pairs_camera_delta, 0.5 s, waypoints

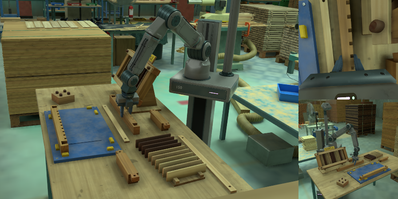R -125 78 1826, -13 82 56, 94 -9 34, 32. Base. Camera 754, 4 -94 -35

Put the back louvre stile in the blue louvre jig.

position x=-5 y=-50 z=-43 rotation rx=+1.0 ry=-15.0 rz=-5.9 grip=-32 | base forward=+0 left=+0 turn_left=+0.0
